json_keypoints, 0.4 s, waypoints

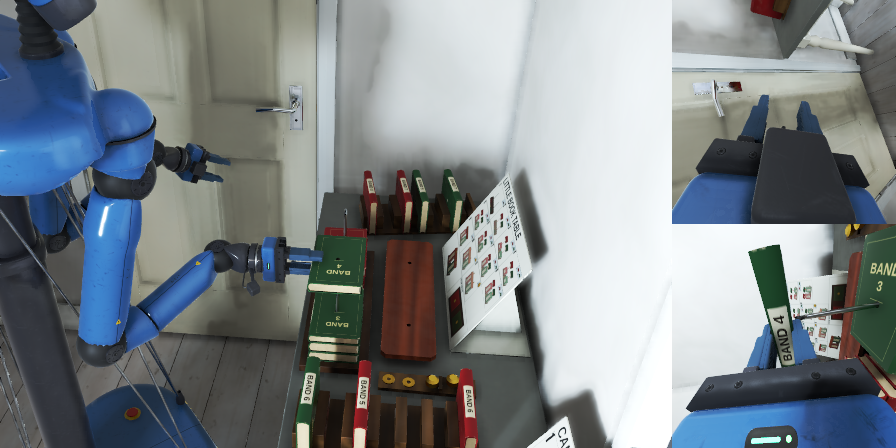R 445 -312 242, 77 -64 0, 0 0 -100, 26. L 483 231 206, 86 0 -50, -50 1 -86, 43. Base. Camera -256 -1354 1209, 48 67 -57, 82 -58 2
{"right": {"points": [353.0, -235.1, 241.7, 444.9, -312.3, 264.6, 445.0, -312.2, 219.0]}, "left": {"points": [379.2, 230.7, 266.6, 467.2, 231.4, 179.2, 498.6, 231.0, 233.3]}, "base": [0.0, 0.0, 0.000]}

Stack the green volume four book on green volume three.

{"right": {"points": [353.1, -235.3, 182.2, 444.9, -312.3, 193.3, 445.1, -312.5, 173.3]}, "left": {"points": [379.0, 230.8, 266.7, 467.0, 231.5, 179.4, 498.4, 231.1, 233.4]}}
